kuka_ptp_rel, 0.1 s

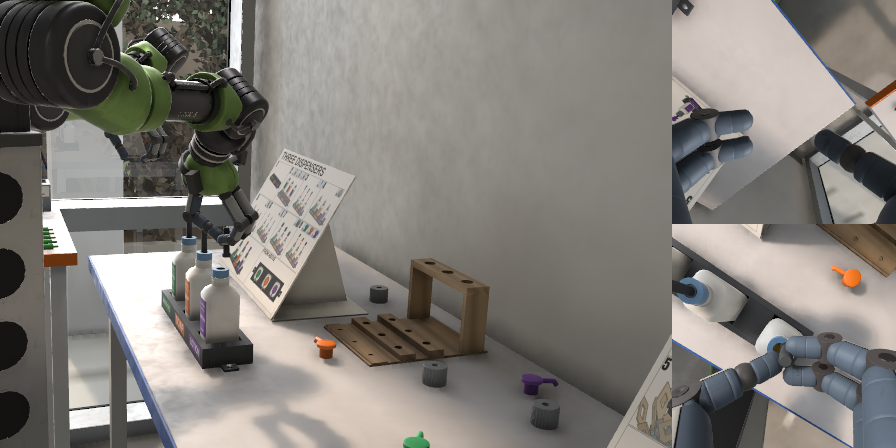R joints -21 -43 130 38 -72 80, 232 -105 184, 30 3 -95, 30 -95 6, 0, tips 0 -9 129, 12 10 131, -12 6 129. L joints 18 -7 117 -42 -107 -102, 366 385 243, 0 0 -100, -34 94 0, 45, tips 0 32 130, 12 -31 131, -12 -31 131. Torso joints 817. Base. Camera -479 -1051 464, 69 69 -20, 71 -70 5

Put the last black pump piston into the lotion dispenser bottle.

R: PTP_REL {A1 -0.02, A2 0.15, A3 -0.76, A4 0.15, A5 0.49, A6 -0.39}
L: GRIP(45.2)
